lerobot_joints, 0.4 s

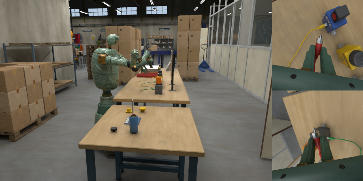R joints 82 -23 59 100 8 -141 76, 570 -361 1110, 52 11 -85, -84 -14 -53, 13. L joints 64 -17 41 106 -8 -136 45, 496 438 1065, 22 35 -91, 84 -54 0, 13. Torso joints 343. Base. Camera 926 -2348 1406, -22 95 -23, 97 22 -1
{"right_j1.pos": 81.9, "right_j2.pos": -22.5, "right_j3.pos": 59.0, "right_j4.pos": 100.5, "right_j5.pos": 8.1, "right_j6.pos": -140.5, "right_j7.pos": 76.4, "right_grip.pos": 12, "left_j1.pos": 63.8, "left_j2.pos": -16.6, "left_j3.pos": 41.0, "left_j4.pos": 106.0, "left_j5.pos": -8.4, "left_j6.pos": -135.6, "left_j7.pos": 44.7, "left_grip.pos": 12, "t1.pos": 343.4, "forward.pos": 0.0, "left.pos": 0.0, "turn_left.pos": 0.0}

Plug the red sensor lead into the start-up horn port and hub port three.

{"right_j1.pos": 77.0, "right_j2.pos": -22.1, "right_j3.pos": 58.5, "right_j4.pos": 99.7, "right_j5.pos": 9.2, "right_j6.pos": -136.7, "right_j7.pos": 75.0, "right_grip.pos": 0, "left_j1.pos": 59.3, "left_j2.pos": -16.2, "left_j3.pos": 40.8, "left_j4.pos": 104.8, "left_j5.pos": -7.4, "left_j6.pos": -132.0, "left_j7.pos": 45.3, "left_grip.pos": 0, "t1.pos": 369.0, "forward.pos": 0.1, "left.pos": 0.0, "turn_left.pos": 0.0}
